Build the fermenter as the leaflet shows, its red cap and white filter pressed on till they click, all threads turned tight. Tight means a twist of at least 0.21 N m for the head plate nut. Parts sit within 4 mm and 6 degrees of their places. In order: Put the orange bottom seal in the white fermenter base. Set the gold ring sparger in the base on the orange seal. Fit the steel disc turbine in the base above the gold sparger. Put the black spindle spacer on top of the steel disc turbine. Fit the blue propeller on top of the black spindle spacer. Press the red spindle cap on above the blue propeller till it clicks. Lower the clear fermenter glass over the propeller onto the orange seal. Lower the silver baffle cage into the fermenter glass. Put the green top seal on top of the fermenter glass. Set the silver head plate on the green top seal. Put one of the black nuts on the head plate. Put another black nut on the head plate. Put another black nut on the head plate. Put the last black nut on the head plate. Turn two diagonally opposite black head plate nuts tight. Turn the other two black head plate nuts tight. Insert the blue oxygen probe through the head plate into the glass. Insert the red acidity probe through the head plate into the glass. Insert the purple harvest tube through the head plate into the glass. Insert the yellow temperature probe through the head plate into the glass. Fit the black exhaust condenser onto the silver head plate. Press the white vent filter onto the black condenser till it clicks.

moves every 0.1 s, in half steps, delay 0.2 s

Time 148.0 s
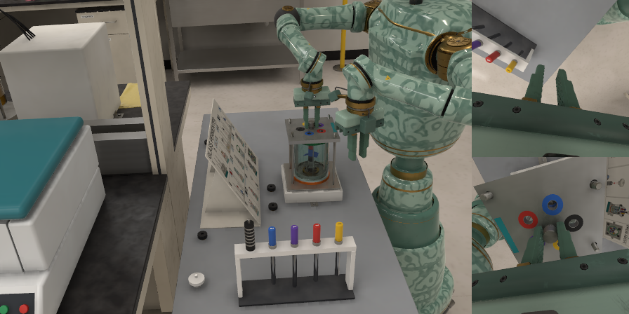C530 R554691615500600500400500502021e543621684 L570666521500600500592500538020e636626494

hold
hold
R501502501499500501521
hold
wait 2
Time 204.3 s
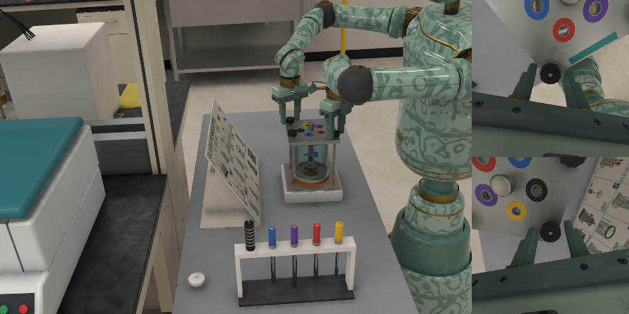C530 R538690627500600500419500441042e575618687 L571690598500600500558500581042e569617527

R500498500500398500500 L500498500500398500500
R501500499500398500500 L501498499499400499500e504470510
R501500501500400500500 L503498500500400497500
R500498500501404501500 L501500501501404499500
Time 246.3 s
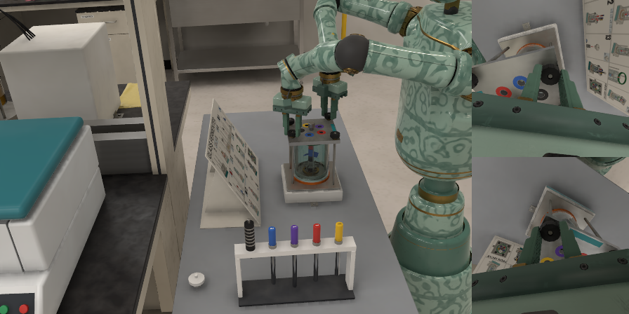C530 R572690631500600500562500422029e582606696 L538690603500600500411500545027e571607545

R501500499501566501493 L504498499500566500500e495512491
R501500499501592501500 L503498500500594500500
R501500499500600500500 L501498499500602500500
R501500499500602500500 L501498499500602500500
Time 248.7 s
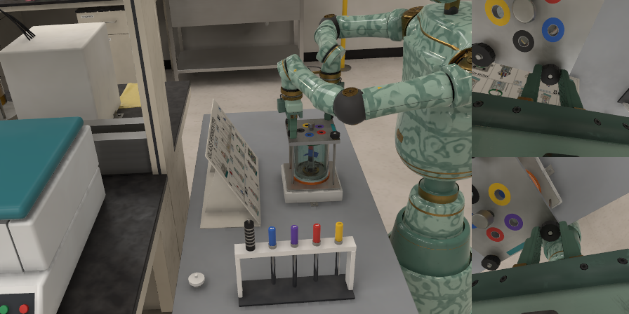C530 R571690631500600501553500585028e584636702 L538690603500600501487501401027e570639537

R501500499500600500500 L501498499499600501500
R501500499500602500500 L501498499500602500500
R500500497500602500500 L501498499500602500500
R500500497500578500500 L501498499499578501500
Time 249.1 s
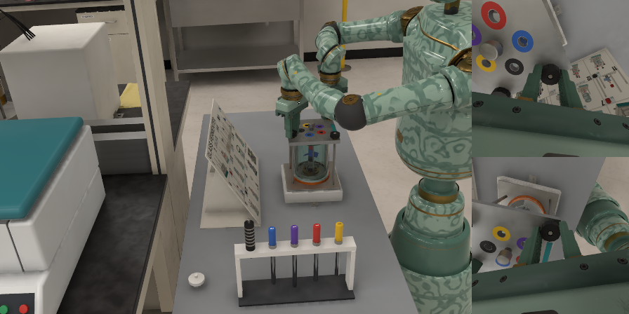C530 R571690631500600501597500522028e585643701 L538690603500600501421501439027e571644538

R500500497500538500500 L501498499499538501500
hold
hold
R500500497500498500514 L501498499500500500515
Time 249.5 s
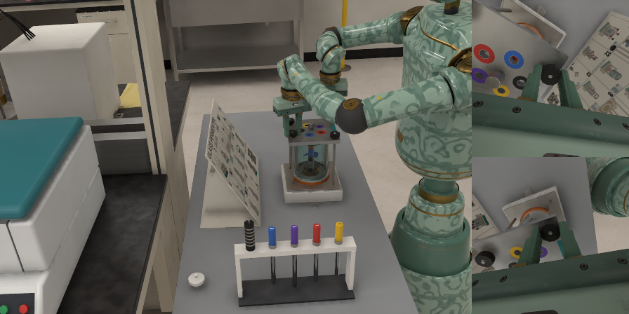C530 R572690631500600501599500486028e586646700 L538690603500600500404500471027e571646539

hold
hold
R503498500
R503498500500492500500 L500500500499492501500
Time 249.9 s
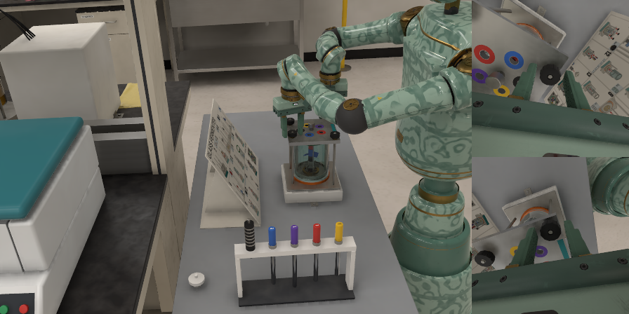C530 R571690631500600501599500487042e586646700 L538690603500600500404500471042e571646539

R501500501500456500500 L500500500500456500500
R500500500500418500500 L500498500500418500500
R500498500500402500500 L501498499500402500500
R503498500500398500500 L503498500500400500500
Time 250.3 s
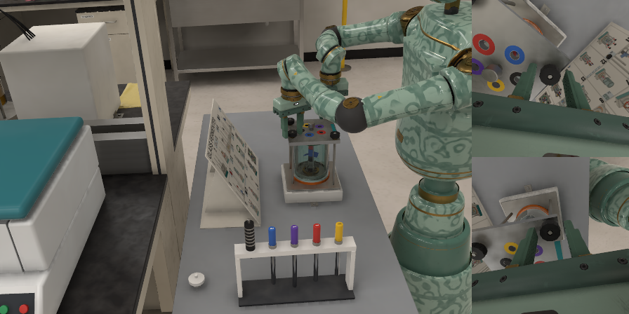C530 R571690631500600501598500520042e585643701 L538690603500600500419500441042e571644539

R503498500500396500500 L501498501500398500500
R500500500499398499500 L500500500501396501500
R500500500499400499500 L501500499501398501500
R501498499500400500500 L501498499500400500500
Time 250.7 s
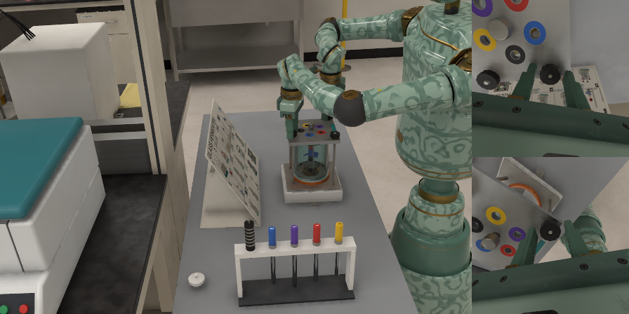C530 R571690631500600501555499584042e584636701 L538690603500600500484500401042e570639537

R501498499500398500500 L503498500501398499500
R501500501500398500500 L501498501500398500500
R501498501500396500500 L500498500500398500500
R500498500500398500500 L501500501500398500500
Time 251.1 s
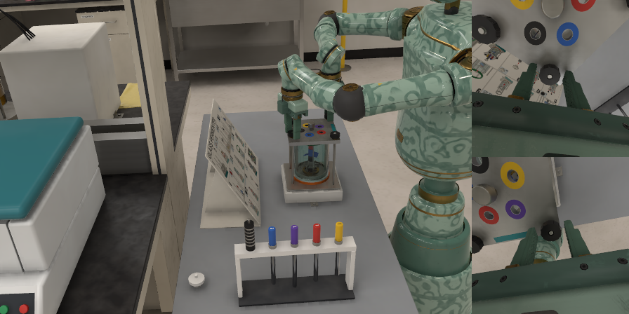C530 R572690631500600501480499598042e583630701 L538690603500600500559500419042e569634537

R501498499500398500500 L501498499500396500500
R501500499499400499500 L501498499500400500500
R500500500499398499500 L501498499501398499500
R500498500500398500500 L501498501500398500500
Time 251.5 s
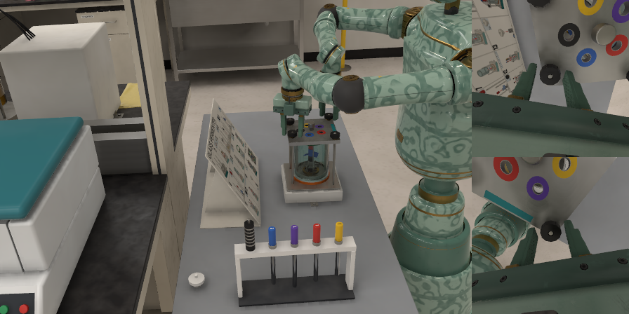C530 R572690631500600501416500555042e582624701 L538690603500600500599500484042e568629537

R501498501500398500500 L501500501500398500500
R501498501500398500500 L501500499500400500500
R501498499500396500500 L501498499500398500500
R501500499499398499500 L503498500500396500500
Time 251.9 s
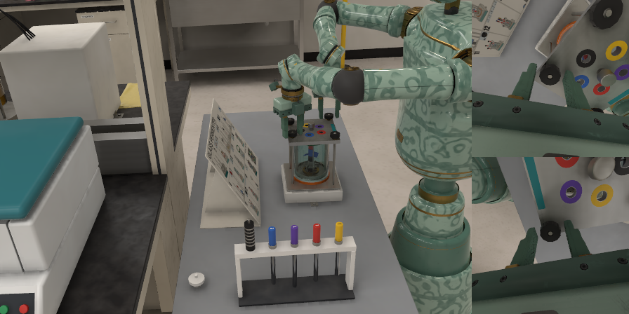C530 R571690631500600501402500480042e582618700 L538690603500600500581500558042e568623538

R500500500499398499500 L501498501500398500500e502466511
R501498501500398500500 L500500500500400500500
R501498501500398500500 L501498499500398500500
R501498499500400500500 L501498499500398500500
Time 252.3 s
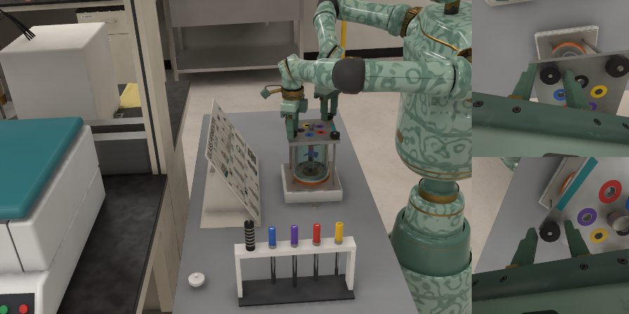C530 R572690631500600501446500416042e582613699 L538690603500600500515500599042e569616540

R501498499500398500500 L500498500500398500500
R501500501500398500500 L501498501500400500500
R500500500500398500500 L503500500500398500500
R501498499500406500500e500488494 L501500499500406500500e507470516
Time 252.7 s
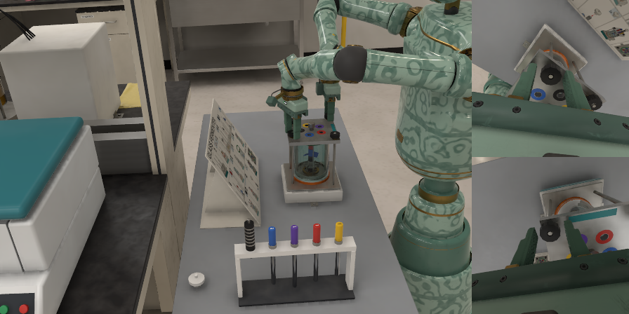C530 R572690631500600500531500405042e582609697 L538690603500600500433500574042e570611543

R500498500501442499500 L501498499500442500500
hold
R500500500500498500500 L500500500500498500500
hold
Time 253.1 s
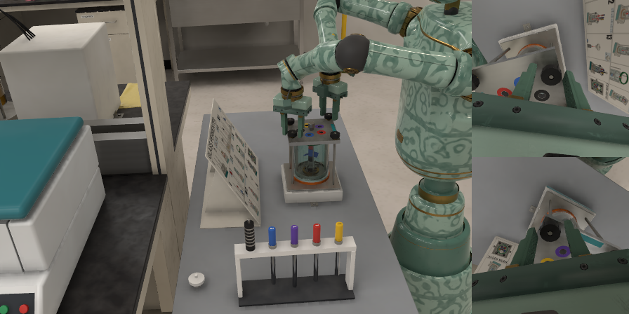C530 R571690631500600501562501422042e582607696 L538690603500600500411500546042e571606545

R503500500500500500481 L501498501500500500481
L503498500
hold
hold
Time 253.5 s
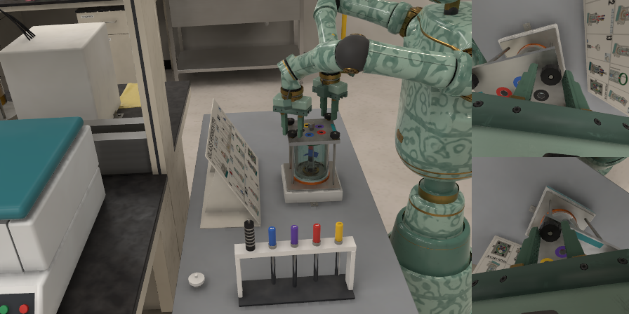C530 R572690631500600501562500422029e582607696 L538690603500600500411500545027e571607545

R501498499500508500500 L504500499500508500500
R501498499500544500492 L504500499500546500495
R501498499500582500500 L503500500500584500500
R501498499500600500500 L503500500500600500500
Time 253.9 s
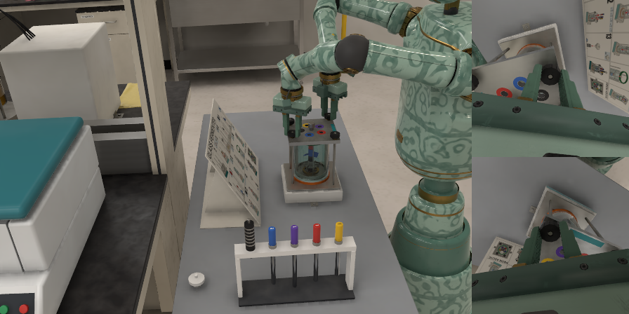C530 R572690631500600501550501414029e582608696 L538690603500600500418500558027e570608544

R501498499501602501500 L501500499500602500500
R501498499501602501500 L501500499500604500500
R501498499501602501500 L501500499501604499500
R501498499501602501500 L501500499501604499500e498524489
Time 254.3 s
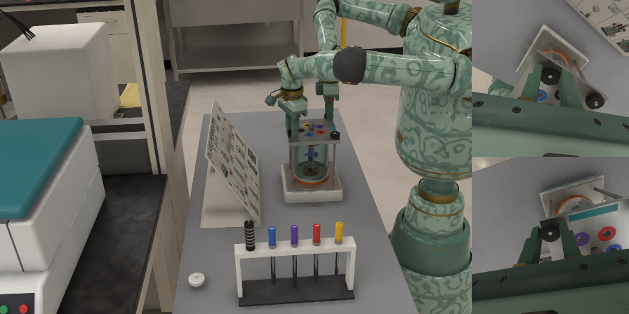C530 R572690631500600501475501403028e582613698 L538690603500600499482500598027e569614541

R501498499500600500500 L501500499501600501500
R501498499500602500500 L501500499500602500500
R501498499501604501500 L501500499500604500500
R501498499500602500500 L501500499500602500500
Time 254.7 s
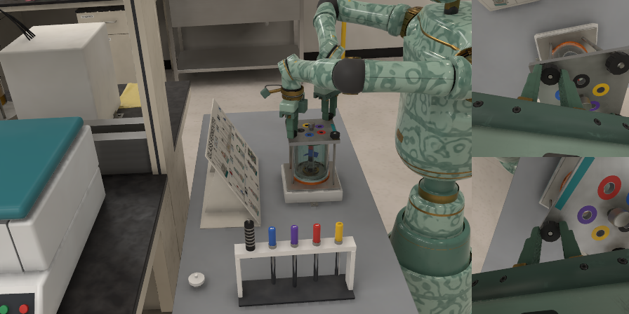C530 R571690631500600501409500458028e582617700 L538690603499600500566501575027e568620539

R501498499500602500500 L501500499500600500500
R501498499500602500500 L501500499500602500500
R501498499500602500500 L501500499500604500500
R501498499500602500500 L501500499500602500500
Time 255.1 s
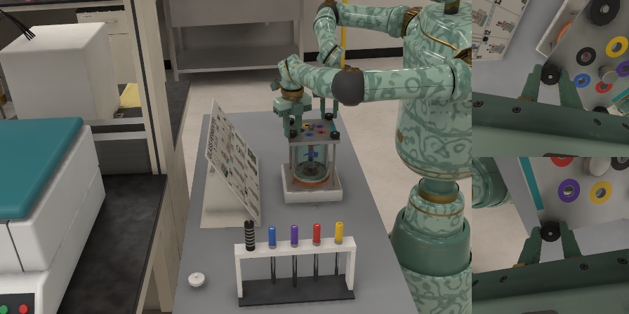C530 R571690631500600501403500525028e582623701 L538690603499600500599501516027e568626537

R501498499500604500500e501518501 L501498499500602500500
R501498499500602500500 L501498499500600500500
R501498499501602501500 L501498499500602500500
R501498499501602501500 L501498499500602500500
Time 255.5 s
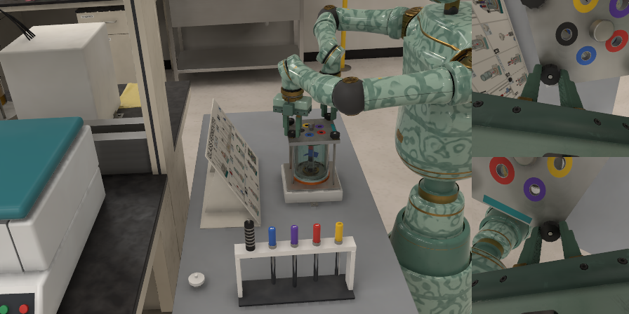C530 R571690631500600500458500591028e583628701 L538690603500600501576501435027e569632536

R501498499500602500500 L501498499500604500500
R501498499500602500500 L501498499500604500500
R501498499500602500500 L501498499499602501500
R501498499500604500500 L501498499499602501500
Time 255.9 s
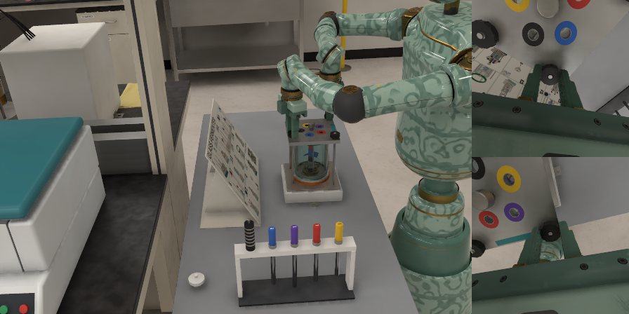C530 R571690631500600500525500597028e584634702 L538690603500600501516501401027e569638537

R501498499500602500500 L501498499499602501500
R501498499500600500500 L501498499499602501500
R501498499500602500500 L501498499499602501500
R501498499500602500504 L501498499499602501500
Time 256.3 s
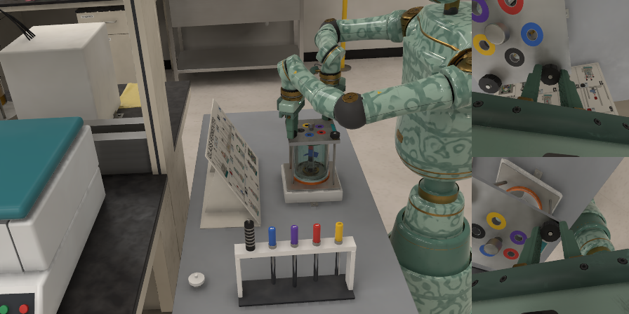C530 R571690631500600500587500550028e585640702 L538690603500600501441501419027e570643538

R500498497500594500500 L501498499499594501500
R500498497500558500500 L501498499499558501500
R500498497500518500500 L501498499500518500500
hold
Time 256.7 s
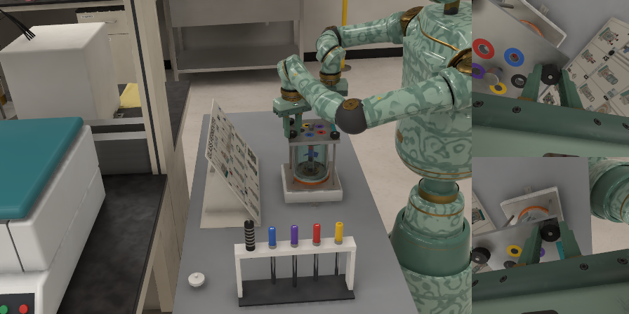C530 R572690631500600501599500487029e586646701 L538690603500600500404500471027e571646539

R500498497500500500500
hold
hold
R500498497500498500514 L501498499499500501515
hold
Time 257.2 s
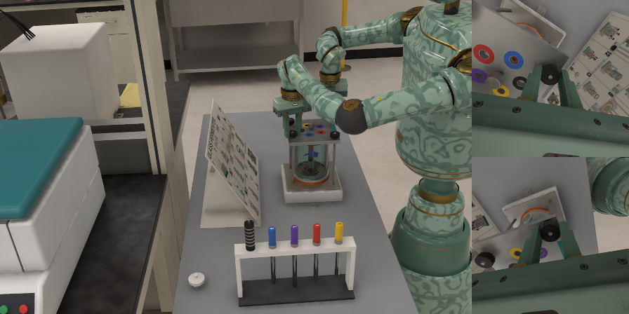C530 R572690631500600501599500486029e586646701 L538690603500600500404500471027e571646539

hold
R503500500 L500498497500500500500
hold
hold
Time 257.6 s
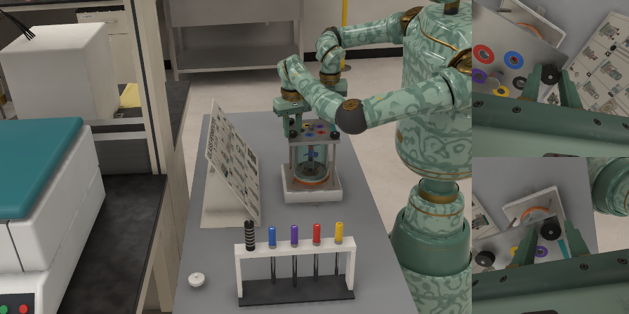C530 R571690631500600501599500486043e586646700 L538690603500600500404500471027e571646539

hold
L501500501
R503500500500476500500 L501500501500476500500
R501498499500434500500 L501500501500436500500
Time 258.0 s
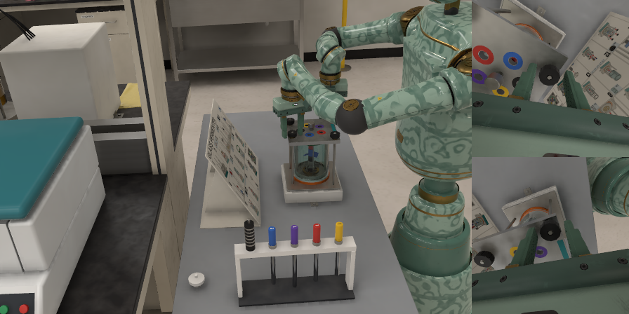C530 R571690631500600501599500487043e586646700 L538690603500600500404500471042e571646539

R500498500500406500500 L501498499500408500500
R500498500500398500500 L501498499500398500500
R501498499500398500500 L500498500500396500500
R503500500500398500500 L501500501500398500500
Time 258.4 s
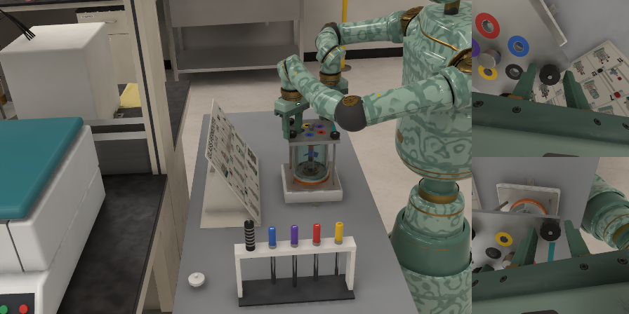C530 R571690631500600501588500547043e585640701 L538690603500600500439500421042e570642538

R501500501500398500500 L501498499500398500500
R500498500500398500500 L501498499500398500500
R501498499500400500500 L501498499500398500500
R501498499499398499500 L500498500500398500500
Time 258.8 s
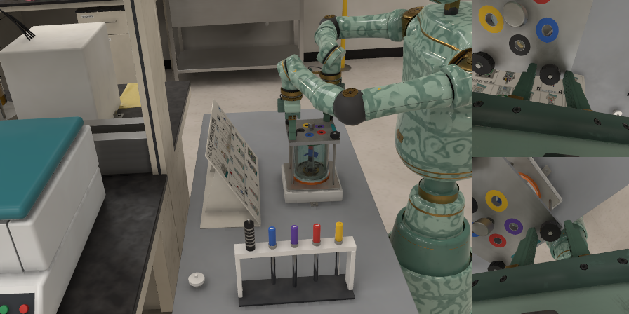C530 R571690631500600501528499596043e584633701 L538690603500600500514500401042e569637537

R500498500499398499500 L501500501500400500500
R500500500500400500500 L501500501500400500500
R501500501500398500500 L503498500500398500500
R503498500500398500500 L501498499500398500500
